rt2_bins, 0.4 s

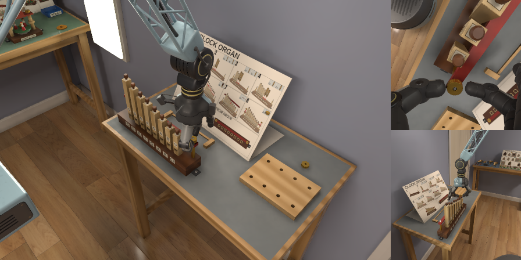R 625 -140 115, -1 0 -100, 91 42 -1, 29, tips 0 -28 157, 30 101 174, 0 24 159, -30 95 176. Camera 124 -609 796, 54 49 -68, 67 -74 0

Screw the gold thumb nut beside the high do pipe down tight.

0 127 128 128 130 128 128 223 128 132 129 128 144 117 128 125 129 128 147 115
